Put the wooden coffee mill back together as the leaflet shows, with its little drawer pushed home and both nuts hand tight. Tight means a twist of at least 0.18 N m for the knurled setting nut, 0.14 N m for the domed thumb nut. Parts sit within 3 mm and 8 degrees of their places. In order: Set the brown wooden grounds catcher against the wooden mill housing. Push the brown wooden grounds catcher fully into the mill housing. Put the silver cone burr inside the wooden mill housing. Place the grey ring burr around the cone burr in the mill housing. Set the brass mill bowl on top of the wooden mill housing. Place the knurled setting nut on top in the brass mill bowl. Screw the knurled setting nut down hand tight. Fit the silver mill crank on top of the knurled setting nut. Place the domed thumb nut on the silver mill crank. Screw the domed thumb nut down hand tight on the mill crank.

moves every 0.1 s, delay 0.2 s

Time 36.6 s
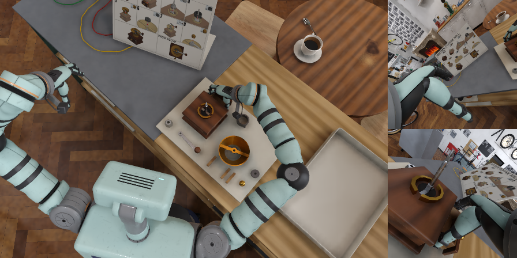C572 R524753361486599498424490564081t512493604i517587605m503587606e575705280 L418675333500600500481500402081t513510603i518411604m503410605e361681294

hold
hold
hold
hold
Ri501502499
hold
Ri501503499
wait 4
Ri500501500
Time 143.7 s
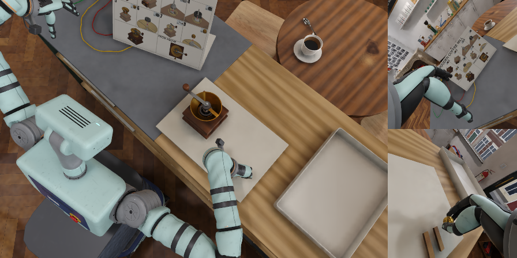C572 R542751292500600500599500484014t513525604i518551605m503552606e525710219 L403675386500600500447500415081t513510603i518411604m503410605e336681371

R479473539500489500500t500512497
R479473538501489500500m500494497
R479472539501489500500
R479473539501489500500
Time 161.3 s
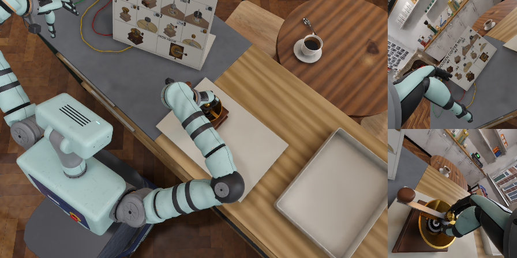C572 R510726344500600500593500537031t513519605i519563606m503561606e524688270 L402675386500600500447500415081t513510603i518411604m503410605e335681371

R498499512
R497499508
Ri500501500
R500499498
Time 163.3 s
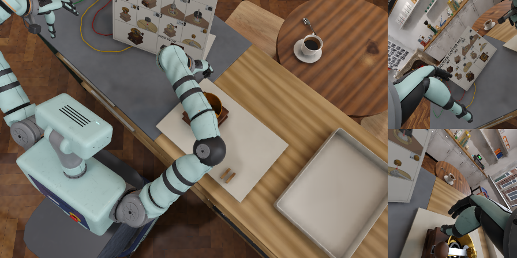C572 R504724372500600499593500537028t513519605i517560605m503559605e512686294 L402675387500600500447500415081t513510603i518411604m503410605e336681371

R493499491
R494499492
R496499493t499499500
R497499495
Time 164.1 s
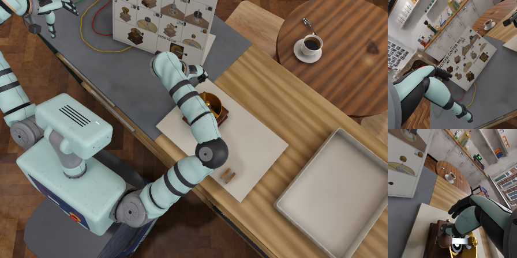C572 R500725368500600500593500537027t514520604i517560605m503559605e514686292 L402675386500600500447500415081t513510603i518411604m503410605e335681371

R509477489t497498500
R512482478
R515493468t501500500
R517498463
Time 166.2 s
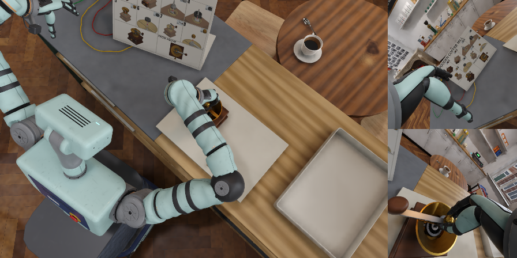C572 R512727347500600500593500537017t513523605i517554605m503552606e524688271 L402675386500600500447500415081t513510603i518411604m503410605e335681371

Rt503527489i499485494m501491496
Rt502523491i499487495m500492496
Rt501517494i499491497m500493497
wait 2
R500498499501508500500
R500498499501516500500
R500498499500518499500
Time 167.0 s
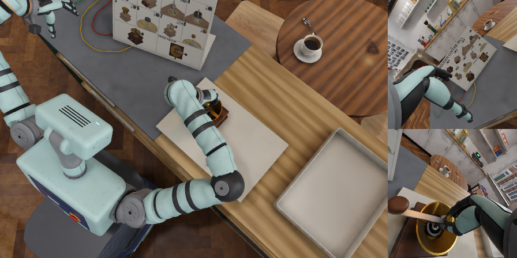C572 R512727347500600500593500537014t513526604i518552605m503552605e524688271 L402675386500600500447500415081t513510603i518411604m503410605e335681371

R500498499500518499500
R500498499500518500500t504520493i499489496m501492497
R500498499500518500500t505518494i499491497m501493497
R500498499500518500500t506520493i499489496m501492497
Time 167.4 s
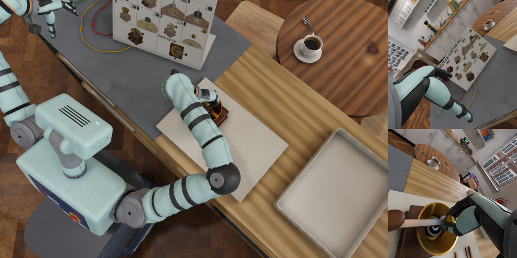C572 R512727347501600500599499512014t510526604i518552605m503552605e521685276 L402675386500600500447500415081t513510603i518411604m503410605e335681371

R500498499500518500500t507523491i499487495m500491496e487490513
R500498499500518500500t508525490i499486495m500490496
R500498499500517500500t509525490
R500498499500510500500
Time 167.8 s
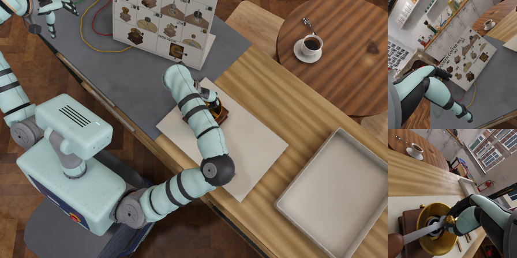C572 R512727347500600500599500484014t509526604i517552604m504552605e516682281 L402675386500600500447500415081t513510603i518411604m503410605e336681371

Rt510525490
hold
hold
Rt506513496i500493498m500495498
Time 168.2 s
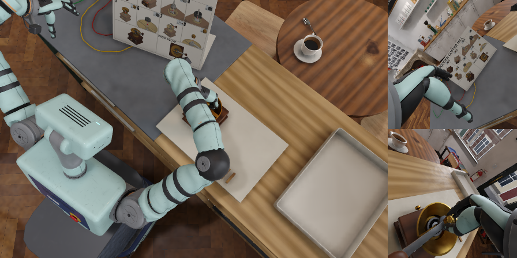C572 R512727347500600500595500469013t508526604i517552605m503552605e514680283 L402675386500600500447500415081t513510603i518411604m503410605e336681371

Rt499500500i500499500m500499500
Rt500499500i500501500m500501500
R499498499500501500500t500498500i500502500m500502500
Rt501498500i500502500m500502500
Rt501498500i500503500m500503500
Rt502495500i500506500m500505499
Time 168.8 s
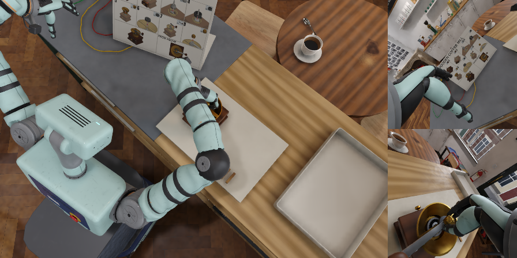C572 R512727347500600500595500469017t507524604i517554605m503554606e513680284 L402675386500600500447500415081t513510603i518411604m503410605e336681371

Rt503496500i500506500
Rt504497500i500503500
hold
hold
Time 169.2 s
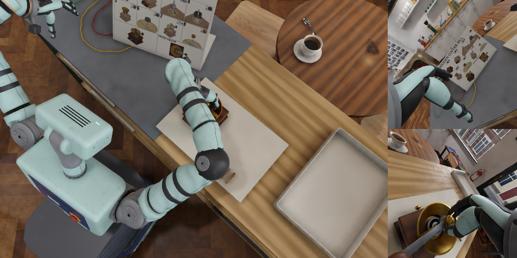C572 R512726347500600500595500469026t509520604i517559605m503559605e513680284 L402675386500600500447500415081t513510603i518411604m503410605e335681371

hold
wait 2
R500499498500487500500
R500499498500474500500
R500499498501470500500
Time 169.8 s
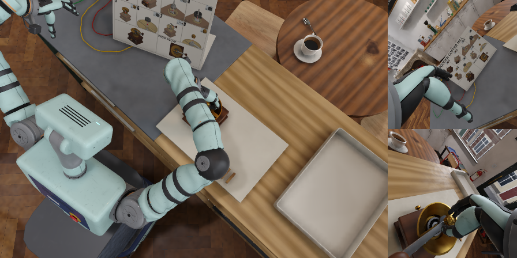C572 R512726347500600500596500471028t512519604i517560605m503560605e513680284 L402675386500600500447500415081t513510603i518411604m503410605e336681371

R500499498501470500500
R500499498500470500500
R500498498500472500500
R500498498500483500500
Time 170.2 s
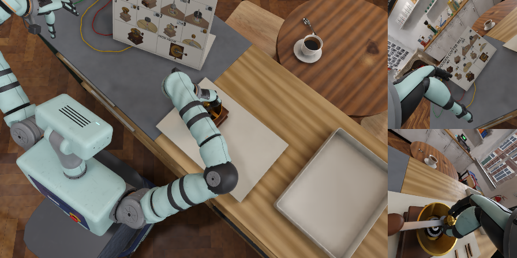C572 R512727347501600500599499517028t512519604i517560605m503560605e519683275 L402675386500600500447500415081t513510603i518411604m503410605e335681371

hold
hold
hold
Rt500504500i500496500m500496500
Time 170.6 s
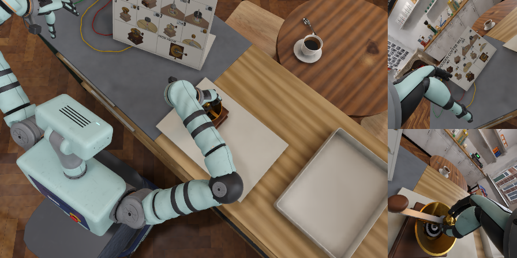C572 R512727347501600500593499537028t512519604i517560605m503560605e523686270 L402675386500600500447500415081t513510603i518411604m503410605e336681371

hold
Ri500496500m500496500
Rt500503500i500496500m500496500
Rt500498500i500496500m500496500
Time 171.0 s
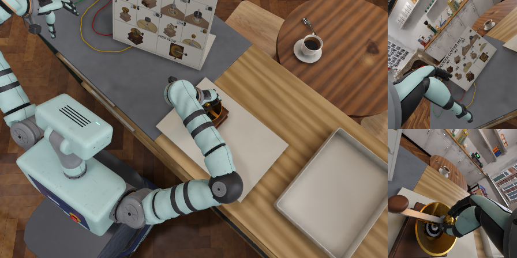C572 R512727347501600500593499537022t512522604i517556605m503557605e523686270 L402675386500600500447500415081t513510603i518411604m503410605e336681371

Ri500496500m500496500
Ri500496500m500495500
Ri500501500m500495500
Ri500499500m500499500
Rt501511498i500493498m500498499
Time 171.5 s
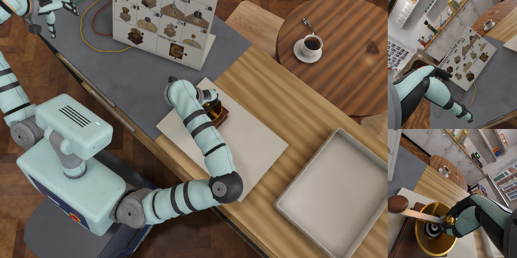C572 R512727347501600500593499537019t512520604i517552605m503551605e523686270 L402675386500600500447500415081t513510603i518411604m503410605e336681371

Rt502522494i499486495m501494497
Rt503524492i499484494m501492496
Ri499484493
Rt502523492i500482493m500490496
hold
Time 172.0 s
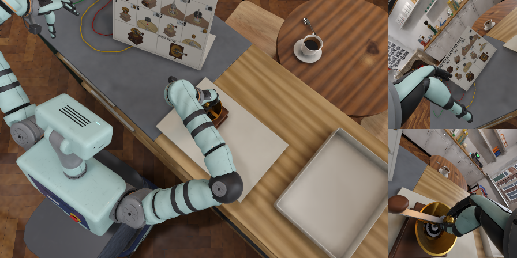C572 R512727347501600500593499537014t513525604i517551605m504551605e523686270 L402675386500600500447500415081t513510603i518411604m503410605e336681371

Rt501523491i499483493
Rt501525490
R499499499500504501500t502527489i496483492m501490495
R498499499500511501500i498482492
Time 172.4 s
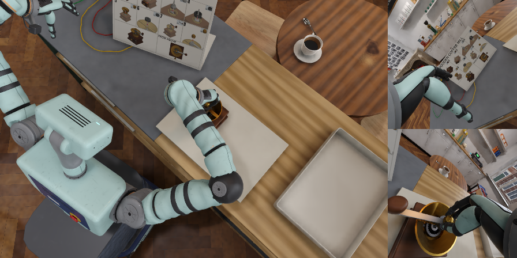C572 R512727347501600500593499537013t513524604i519549605m503550605e523686270 L402675386500600500447500415081t513510603i518411604m503410605e336681371

R498498499500516500500
R498498499500518500500m501489495
R498498498501519500500
R498498498501519500500
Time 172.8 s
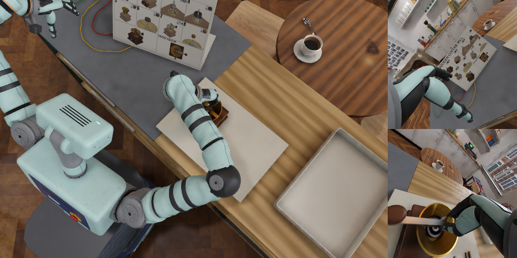C572 R512727347500600500598500520013t511525604i515550605m503551605e521684273 L402675387500600500447500415081t513510603i518411604m503410605e335681371

R499499499500519500500
R499499499500519500500
R498498498500515500500
R498498498t510526489i501484493m501486493
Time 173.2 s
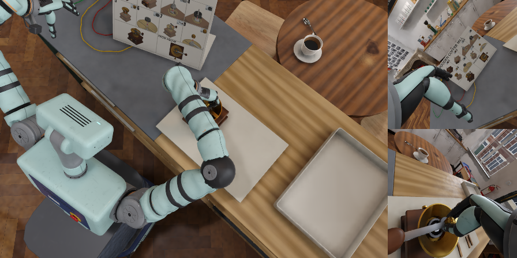C572 R512727348500600501600500492013t507525604i515548605m503552606e517681279 L402675386500600500447500415081t513510603i518411604m503410605e335681371

hold
hold
Rt512527489
hold
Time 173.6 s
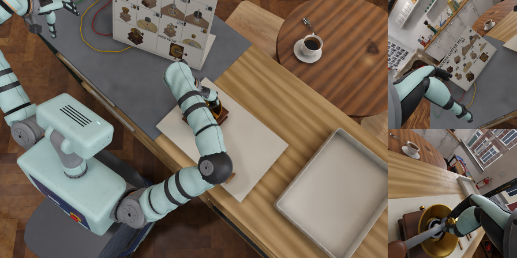C572 R512727348500600501599500483013t507525604i514548604m503552605e515680281 L403675386500600500447500415081t513510603i518411604m503410605e335681371

hold
R499498499500500500500
hold
hold
Rt511527488i502485493
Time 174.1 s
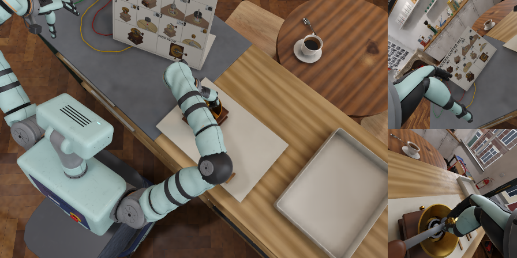C572 R512727348500600501599500483013t508525604i514548604m504552605e515680281 L402675386500600500447500415081t513510603i518411604m503410605e335681371

R499498499500500500500
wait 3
Rt508520493i501490496m500490496
Rt502506499i501497499m500497499
Rt500499500i500501500m500501500
Rt500499500i499502500
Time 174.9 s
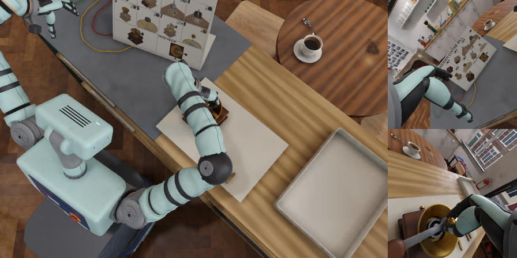C572 R512727348500600500599500484013t509524604i516547604m503552605e515681281 L402675386500600500447500415081t513510603i518411604m503410605e336681371

Rt501498500i499502500m500502500
Rt501498500i499502500m500502500
Rt501494500i499508500m500506499
R500499498t502493500i501513500m500509499
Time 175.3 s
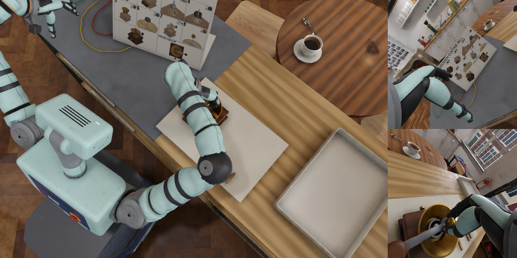C572 R512727348500600500599500484017t509522604i515550605m503554606e515680281 L402675386500600500447500415081t513510603i518411604m503410605e336681371

Rt502495500i502513500m500507499
Rt502498500i502507500
Ri502501500m500501500
Rt501500501i501499501
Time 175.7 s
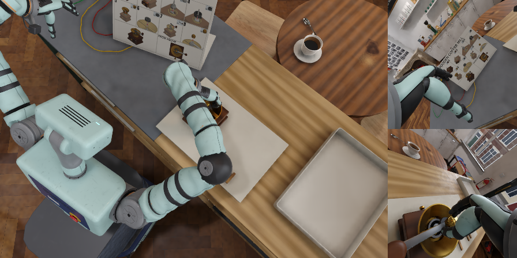C572 R512727348500600500599500483034t511516604i516563605m503563605e515681281 L402675386500600500447500415081t513510603i518411604m503410605e335681371

hold
hold
Rt501500500
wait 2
R499486498500501500500t500497500i500503500m500502501
R498474496t500495500i500506500m500505501
R500467490500499500500t500495500m500505500
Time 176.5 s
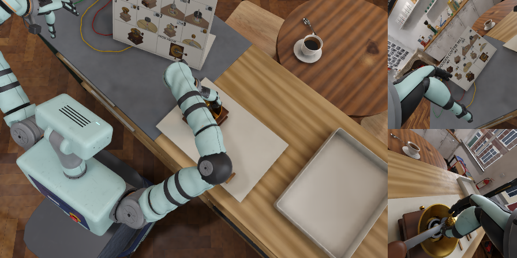C572 R512727348500600500599500483034t513516605i518563606m503563605e515681281 L402675386500600500447500415081t513510603i518411604m503410605e336681371

R504465483500496500500
R507472472500491500500
R510482463500486500500
R513488458500484500500
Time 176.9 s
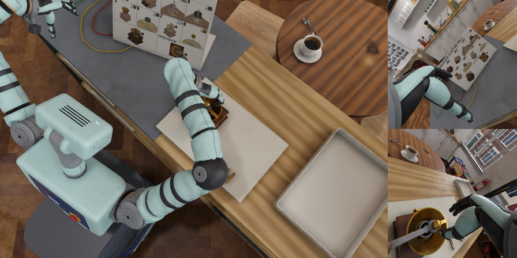C572 R513714344500600500599500485044t513511605i518568606m503568605e512674275 L402675386500600500447500415081t513510603i518411604m503410605e335681371

R513491458500485500500
R510492464499488500500e513517463
R507494472499491500500e511517474
R504496485499495500500e506510487
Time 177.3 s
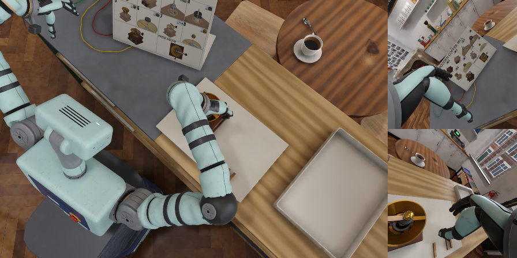C572 R518708329500600501600500505045t513511605i518568606m503568605e518677254 L402675386500600500447500415081t513510603i518411604m503410605e336681371

hold
R499499499
hold
R499498499
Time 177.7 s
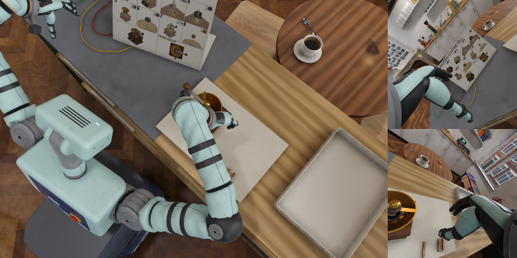C572 R521707320500600501599500517045t513511605i518568606m503568605e521682247 L402675386500600500447500415081t513510603i518411604m503410605e336681371

hold
hold
hold
hold
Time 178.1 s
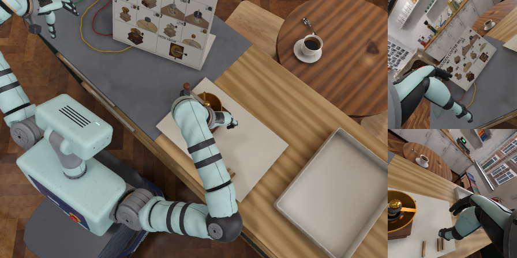C572 R521707320500600500599500517045t513511605i518568606m503568605e521682247 L402675386500600500447500415081t513510603i518411604m503410605e336681371

hold
hold
hold
hold
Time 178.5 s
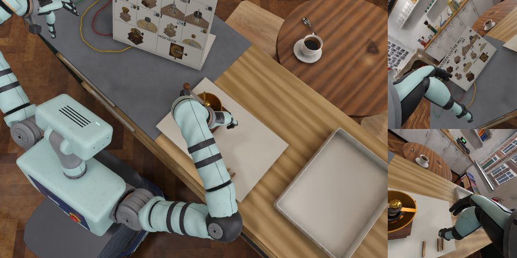C572 R521707320500600500599500517045t513511605i518568606m503568605e521682247 L402675386500600500447500415081t513510603i518411604m503410605e336681371

done
